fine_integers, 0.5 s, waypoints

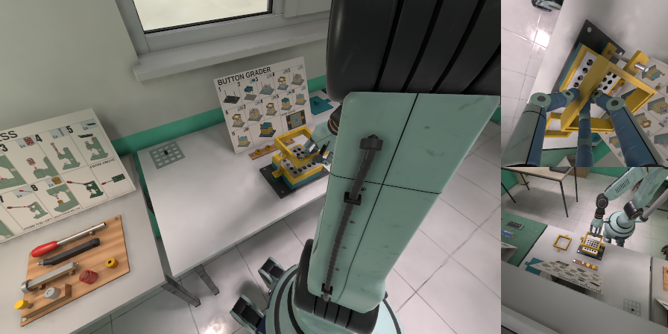R 158 -326 154, 28 -9 -95, 89 -34 30, 3, tips 0 -17 146, 5 3 146, -5 4 146. Base. Camera 27 150 631, 41 -50 -77, -77 -63 0
15796,-32564,15422,23767,16394,2647,319,0,-1689,14554,451,339,14616,-518,352,14576,0,0,0

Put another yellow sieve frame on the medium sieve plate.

15817,-32566,9551,23750,16372,2659,3624,0,1240,12706,-2950,-1658,11116,2791,-1577,11189,-2,3,0
